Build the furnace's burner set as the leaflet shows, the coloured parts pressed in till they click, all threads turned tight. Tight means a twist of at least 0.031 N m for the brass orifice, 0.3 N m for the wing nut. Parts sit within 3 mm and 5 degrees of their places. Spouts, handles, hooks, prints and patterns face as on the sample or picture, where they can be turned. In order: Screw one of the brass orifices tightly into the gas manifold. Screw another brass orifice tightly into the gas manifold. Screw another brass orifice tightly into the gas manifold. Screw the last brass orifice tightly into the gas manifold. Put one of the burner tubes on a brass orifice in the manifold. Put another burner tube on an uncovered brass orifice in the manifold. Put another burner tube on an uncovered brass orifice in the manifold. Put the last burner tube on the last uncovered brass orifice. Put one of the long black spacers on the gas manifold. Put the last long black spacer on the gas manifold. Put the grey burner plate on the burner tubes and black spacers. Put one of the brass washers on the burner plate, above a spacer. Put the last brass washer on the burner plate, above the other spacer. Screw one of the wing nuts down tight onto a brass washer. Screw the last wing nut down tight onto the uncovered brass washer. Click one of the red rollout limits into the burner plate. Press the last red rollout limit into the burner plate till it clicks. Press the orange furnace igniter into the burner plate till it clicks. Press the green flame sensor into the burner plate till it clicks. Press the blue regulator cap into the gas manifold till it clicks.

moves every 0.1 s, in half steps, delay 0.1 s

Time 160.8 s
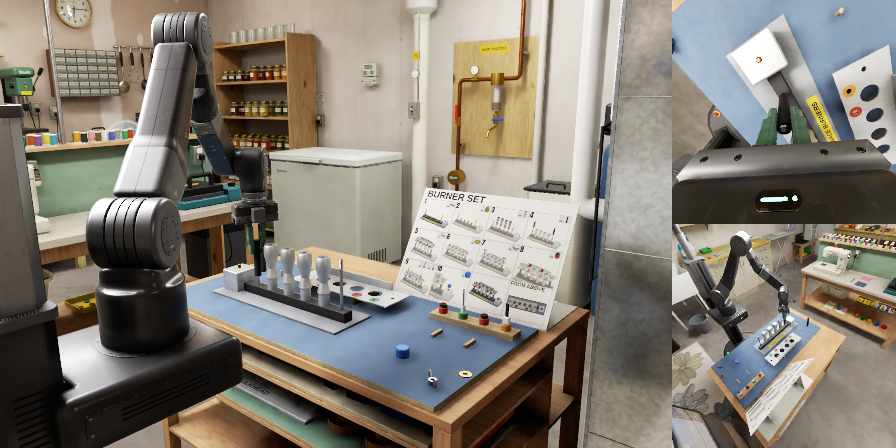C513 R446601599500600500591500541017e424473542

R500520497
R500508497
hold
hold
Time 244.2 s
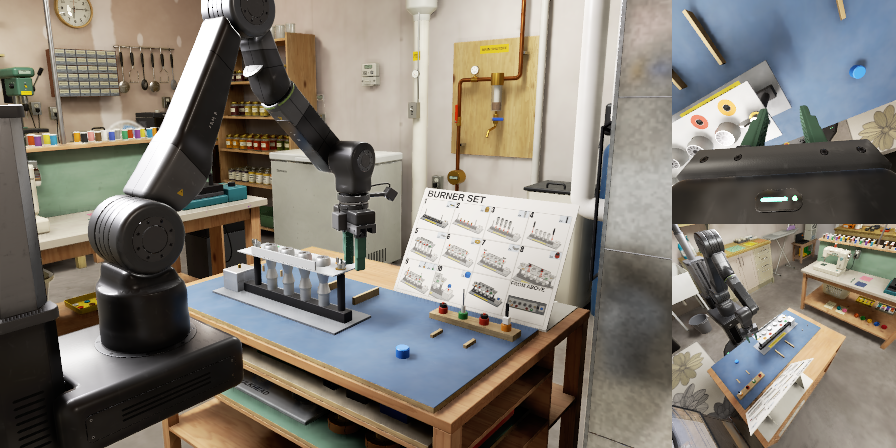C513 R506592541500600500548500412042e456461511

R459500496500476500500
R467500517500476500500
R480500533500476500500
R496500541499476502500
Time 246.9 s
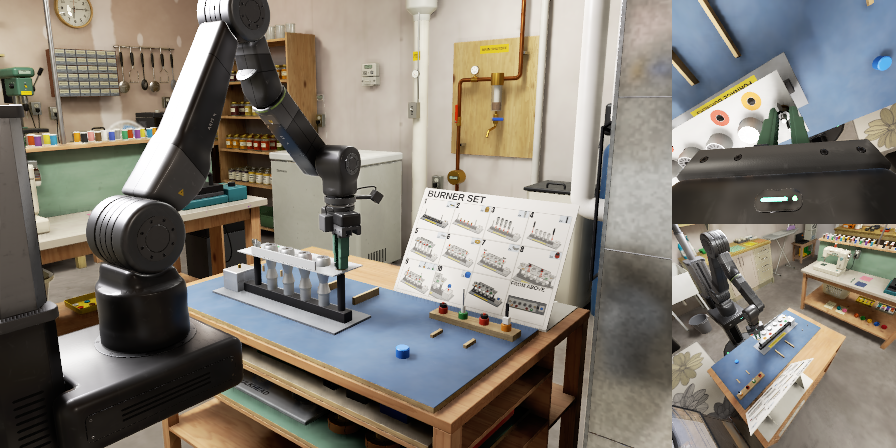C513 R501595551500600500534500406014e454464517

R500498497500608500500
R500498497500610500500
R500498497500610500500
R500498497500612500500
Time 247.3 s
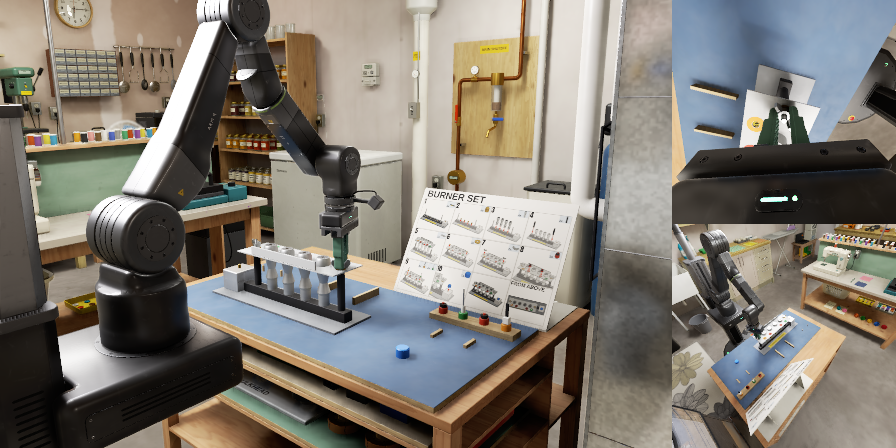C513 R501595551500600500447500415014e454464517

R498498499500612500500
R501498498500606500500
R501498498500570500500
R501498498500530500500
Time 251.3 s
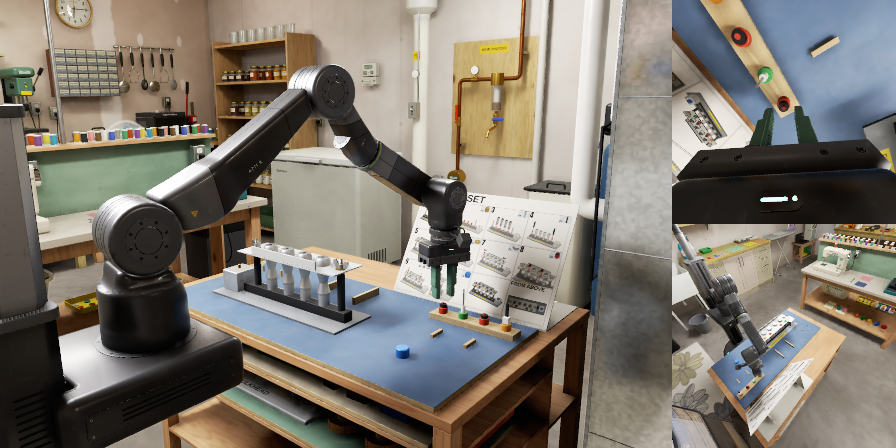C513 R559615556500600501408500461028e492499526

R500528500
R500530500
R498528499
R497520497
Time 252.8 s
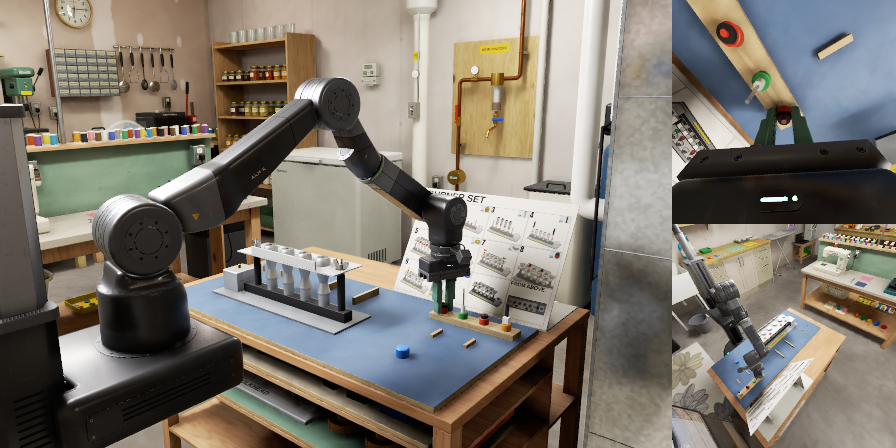C513 R559624556500600500408500461020e495504527

R496470499
R485448503500488500500
R465432507500470500500
R444426513498454499500
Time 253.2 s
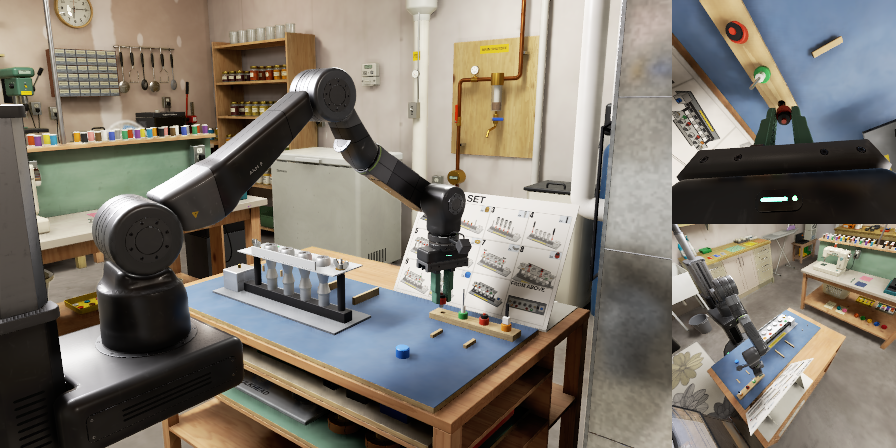C513 R556614556500600500413500451020e490497526

R426430515498440499500
R415438519500432500500
R411444521499428502500
R411452521499426502500
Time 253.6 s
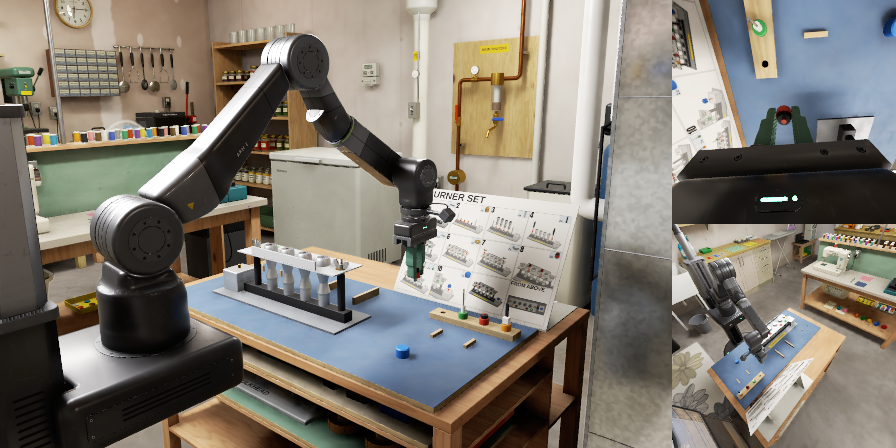C513 R541602560501600500441501419020e480485525

R411456521502424501500
R411460521502424501500
R409464520499426502500
R409470520499426502500
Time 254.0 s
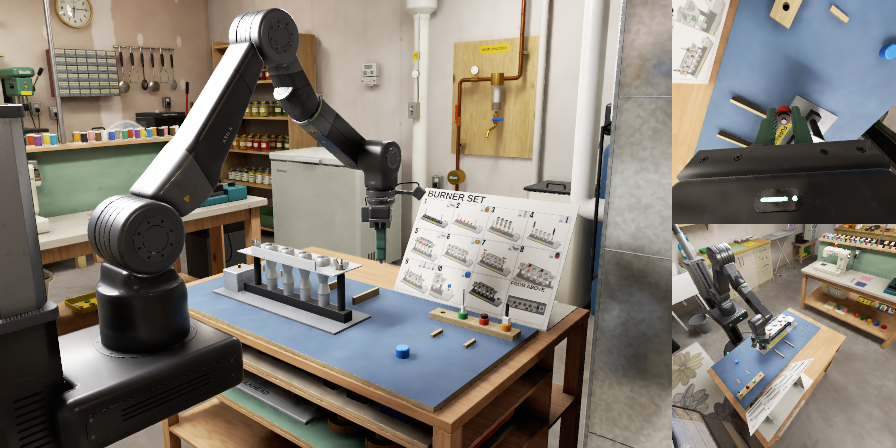C513 R522593565500600500494500400020e466474524

R412472519500424500500
R412476519500426500500
R412482519500428500500
R423492516502436501500
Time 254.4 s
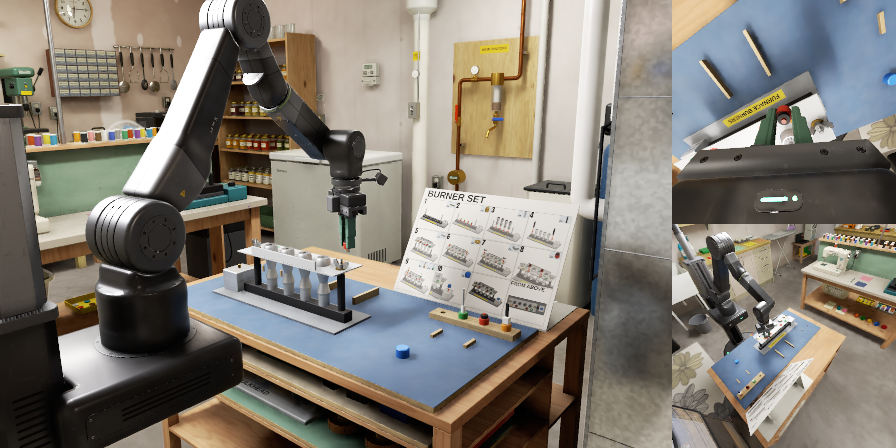C513 R500587570501600500555500416020e451465522

R440502512500448503500
R461512509499466502500
R480522504500484500500
R493520499
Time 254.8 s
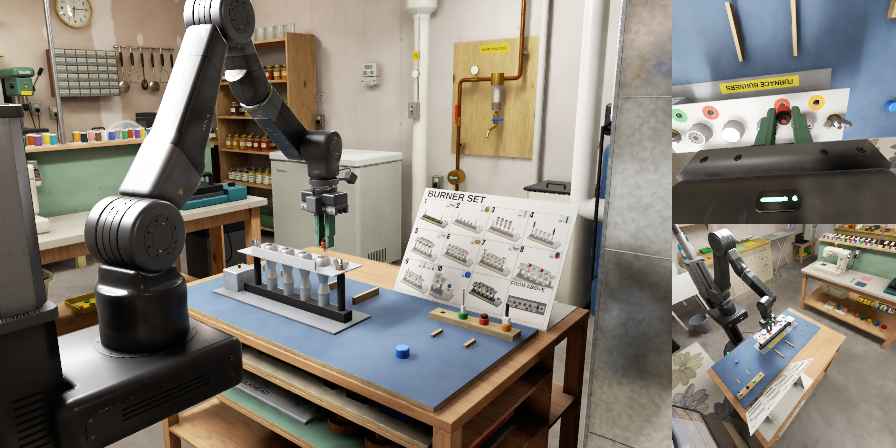C513 R491589572500600500575500434020e447464523

hold
hold
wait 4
R503500497
hold
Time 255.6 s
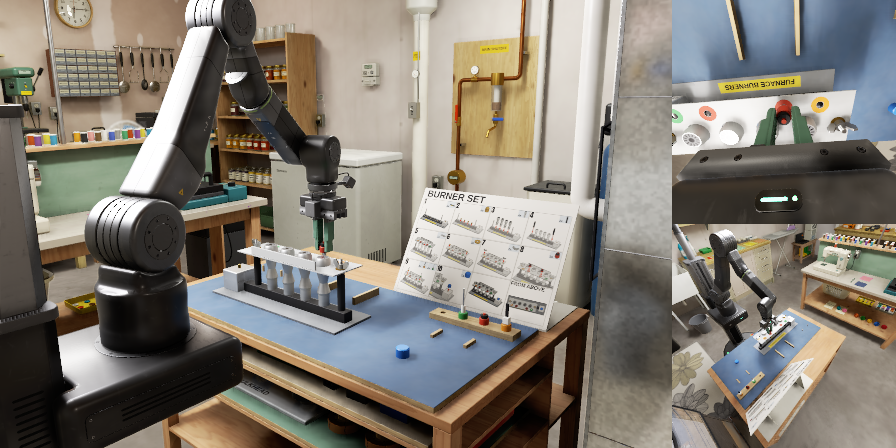C513 R490591572500600500575500434020e447465525

hold
hold
R496504499
R494510498
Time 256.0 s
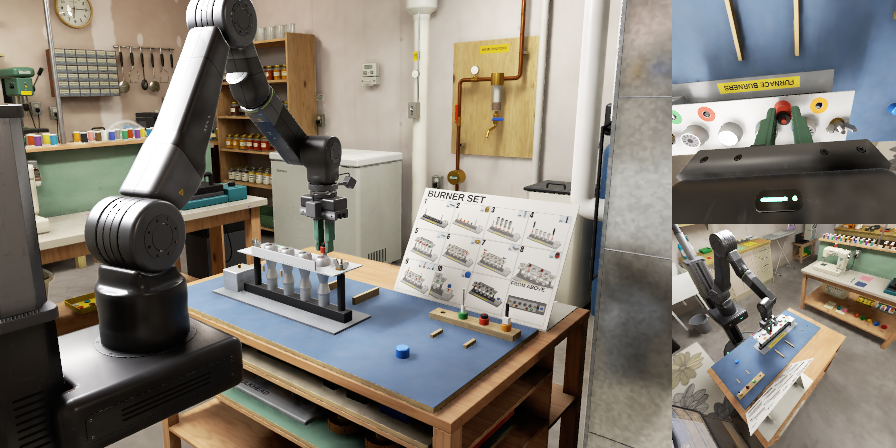C513 R491591572500600500575500434020e447465525

R494512498
R497510497
hold
hold
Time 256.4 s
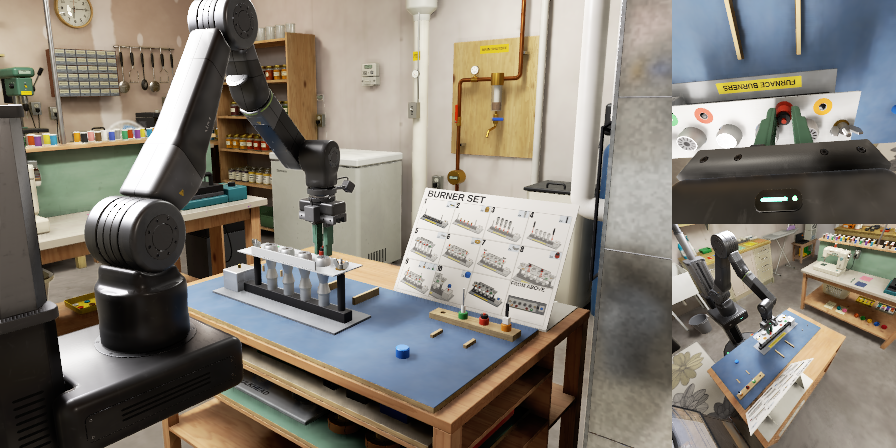C513 R490594572500600500575500434020e447466526

hold
R500506497500498500490
R500512497
R498516499
R498520499
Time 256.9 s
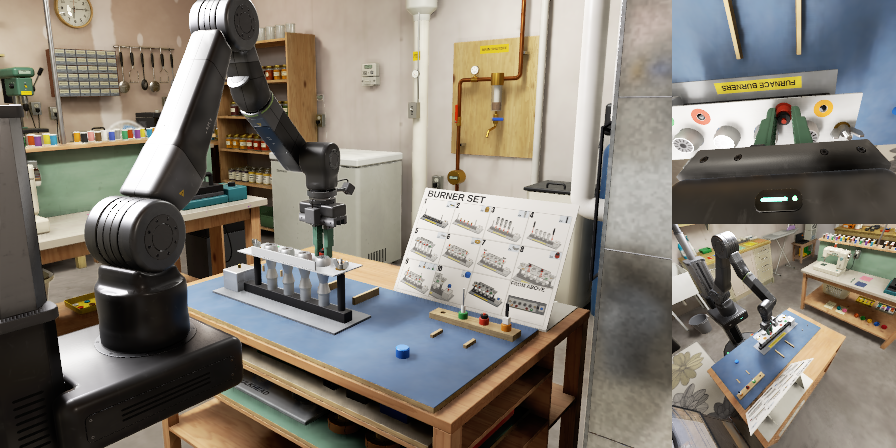C513 R490595572500600500576500435019e448467527

R498524499
R498530499
hold
hold
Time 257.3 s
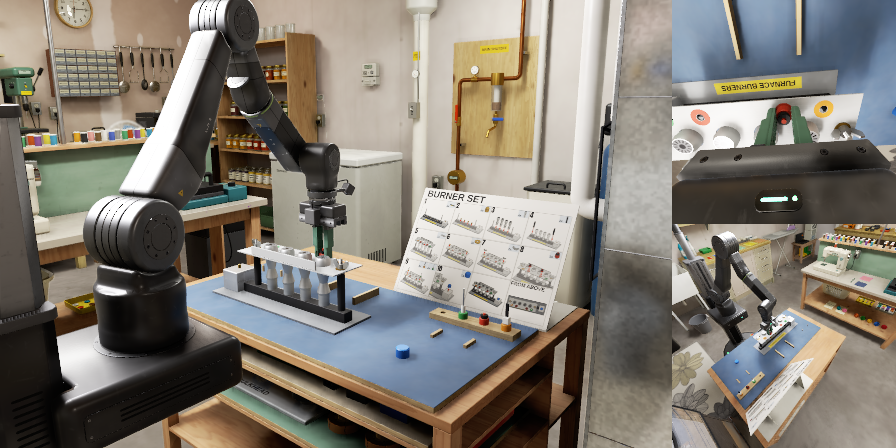C513 R490595572500600500576500435019e448467527

R498524499
R498516499
R498510499
R498506499
hold
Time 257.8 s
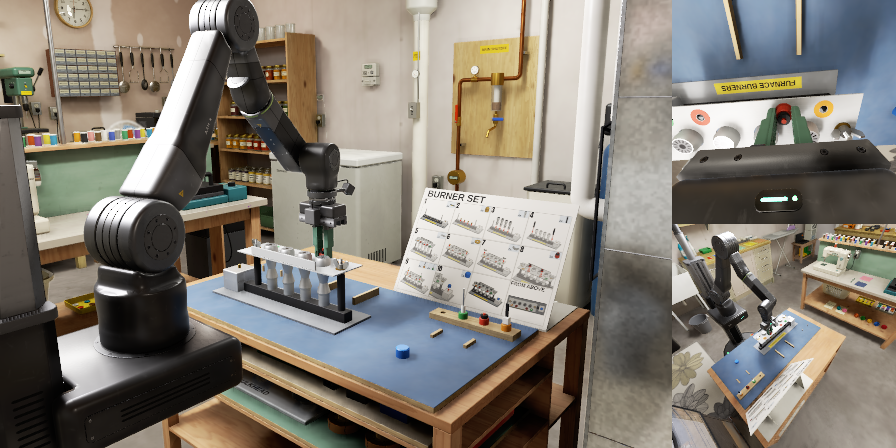C513 R490595572500600500576500435019e448467527

hold
R498506499500502500513
hold
hold
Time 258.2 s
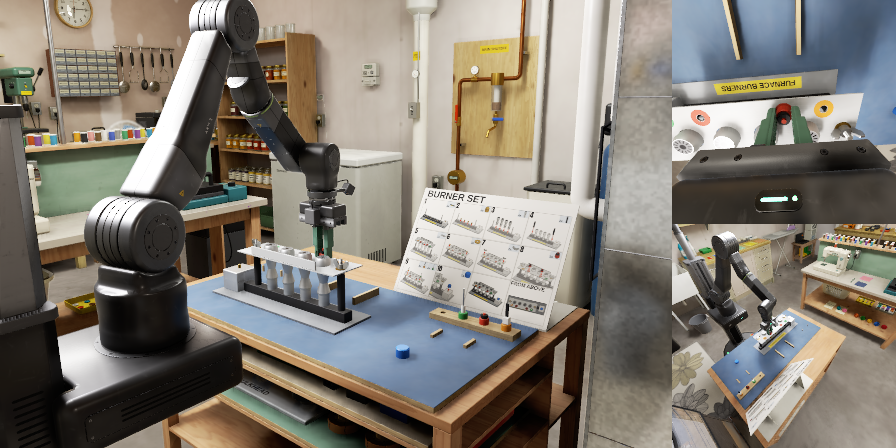C513 R490595572500600500576500435019e448467527

hold
hold
hold
R500490497
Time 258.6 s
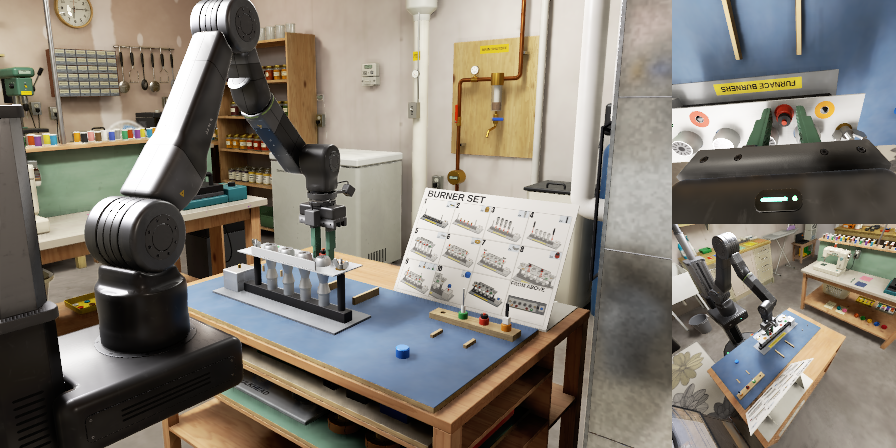C513 R490596572500600500576500434032e448467527

R500472497
R505460497
R515460492
R537468484
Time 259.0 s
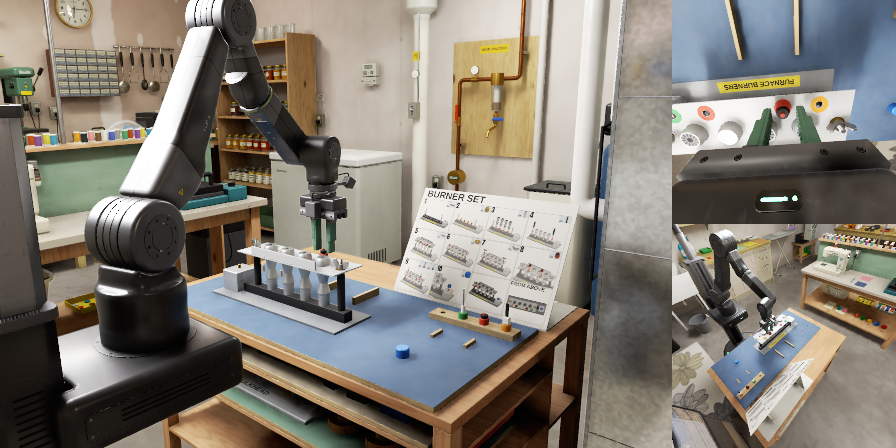C513 R491590571500600500576500434032e447465525

R565474474
R584486467
R595496463
R598502463
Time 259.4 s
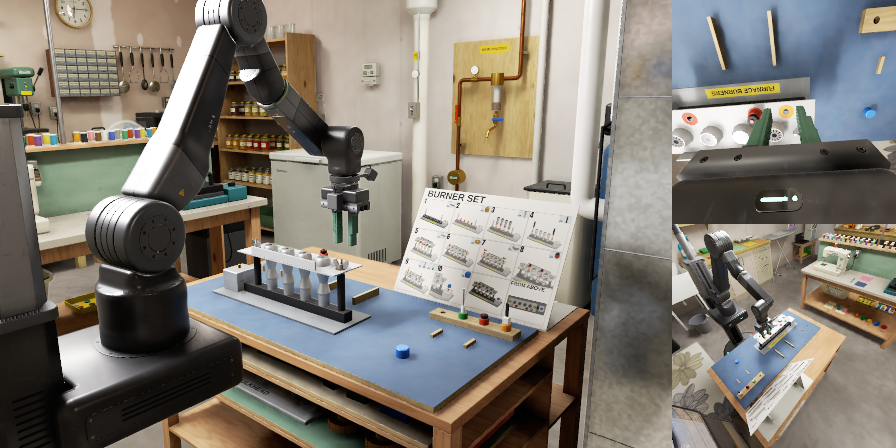C513 R509586565500600500576500434032e455466520

R596506462
R596510462
R595514463
R595516463
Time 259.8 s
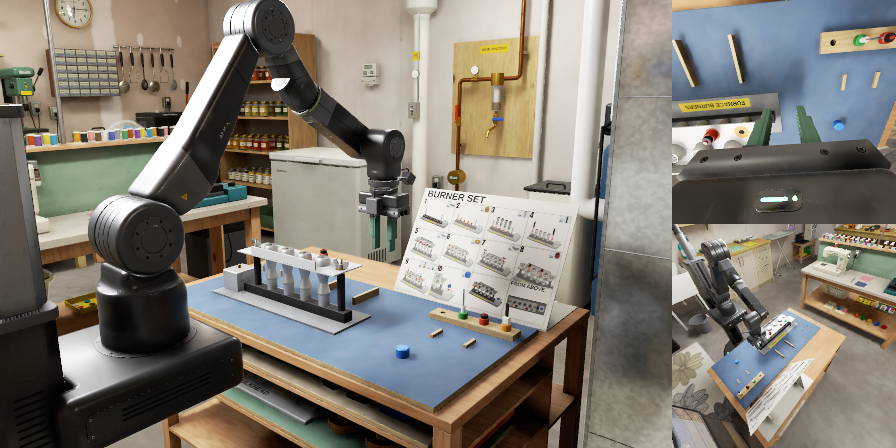C513 R528587558499600500576500434032e465470519

R594518462501502498500
R594522462
R594526465
R592530466
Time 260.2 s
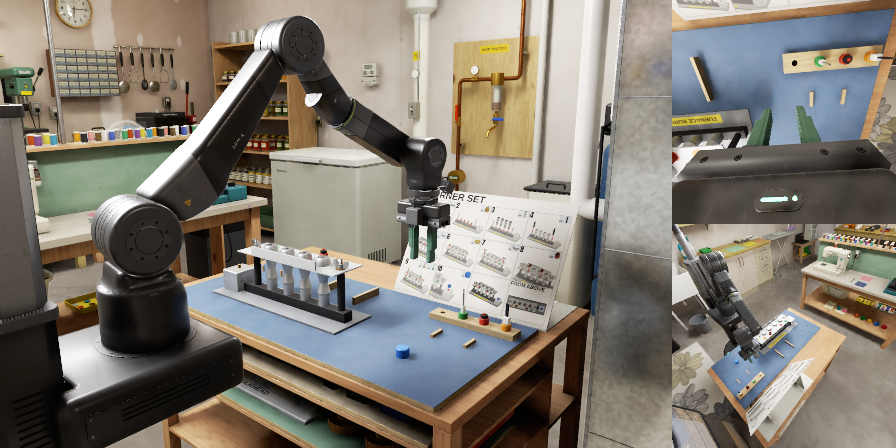C513 R551593549500600500575501434032e482481517

R591532465
R588538465
R584544467
R572552472
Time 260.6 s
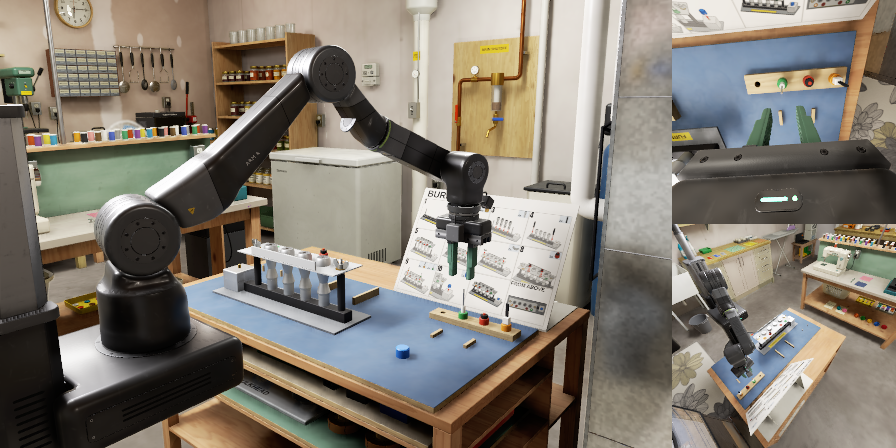C513 R571602541500600500575501434032e496495516

R549556479
R529552488
R511542496
R500526500498502499500
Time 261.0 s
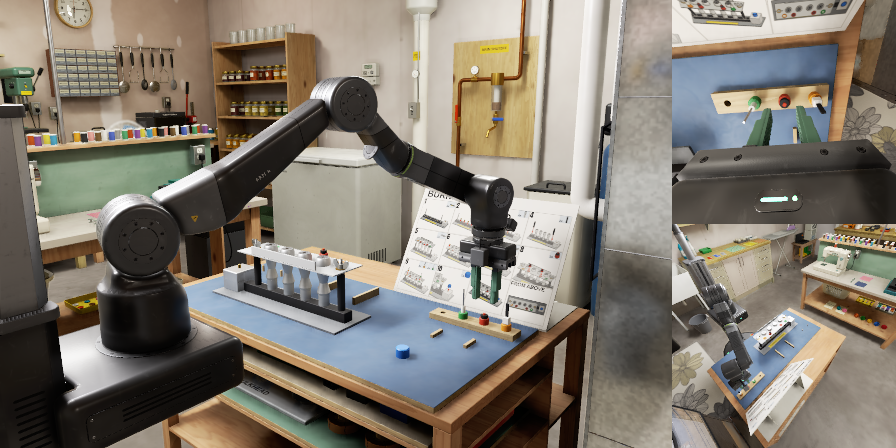C513 R579612538500600500575501434032e502504515

R497510500
hold
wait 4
R494498500
hold
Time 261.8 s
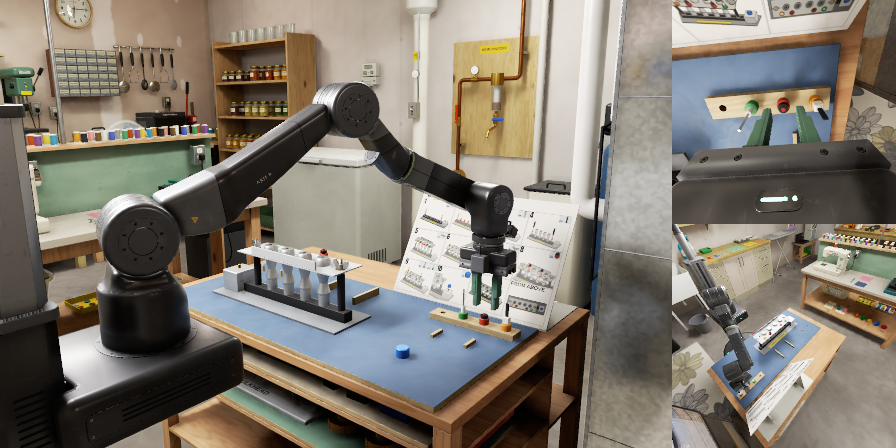C513 R579615538500600500574500433032e503507516

hold
hold
R497508500
R498520499
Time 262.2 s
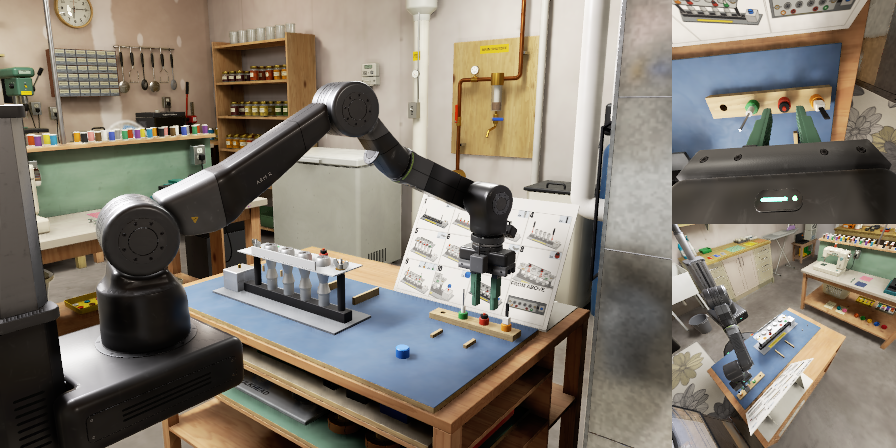C513 R579615538500600500574500433032e503507516

R498530499
R498530499
R497526500
R497520500
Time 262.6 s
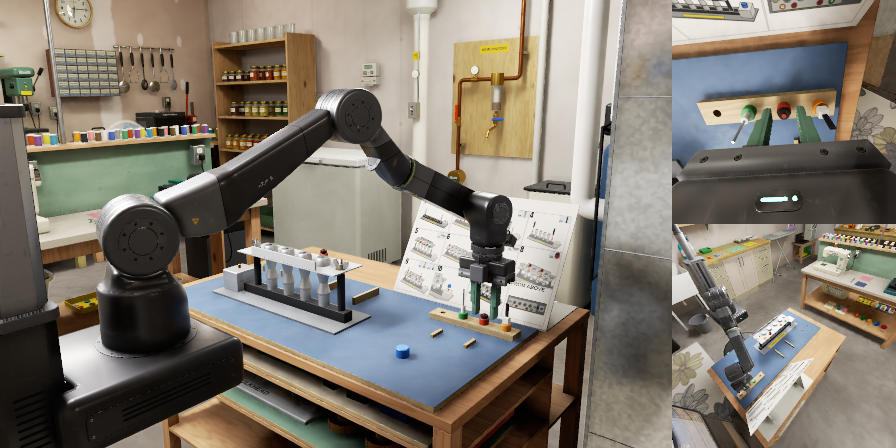C513 R579621538500600500574500433032e505510517

R497510500
hold
hold
R497498500500500500483
hold
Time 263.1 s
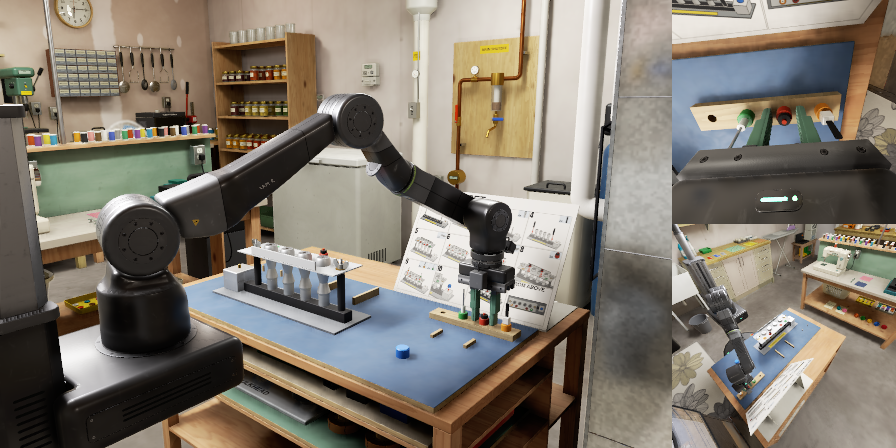C513 R579624538500600500574500433032e505512517

hold
hold
R498494499
R498476499
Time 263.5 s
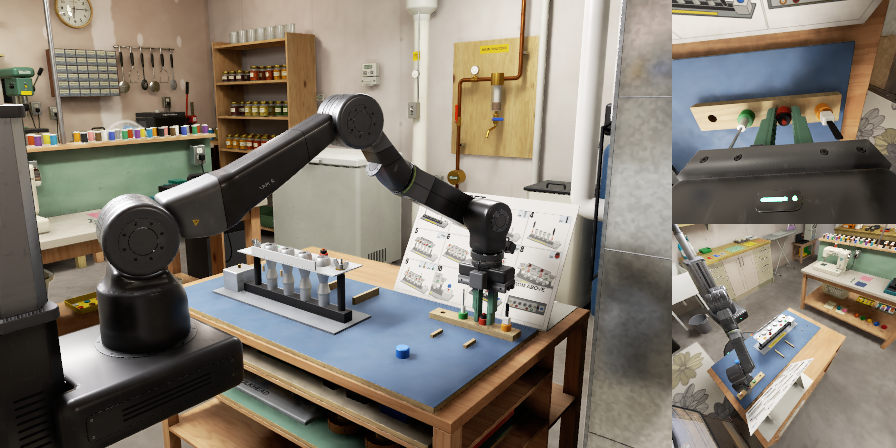C513 R579624538500600500574500433020e505512517

R496454502501500498494
R486428507
R474410512
R457406519
